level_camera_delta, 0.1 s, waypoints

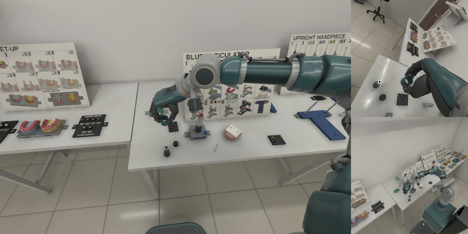R -39 376 320, -6 100 1, -99 -6 15, 21, tips 15 29 125, 24 65 126, 6 65 125, -10 42 56, -22 41 51. Base. Head -6 49. Camera 520, 0 75 66, 100 0 0

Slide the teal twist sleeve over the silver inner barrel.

R561462516500513500485t502515496i498491498m500495498r499501500l500500500 B500500500 E504501
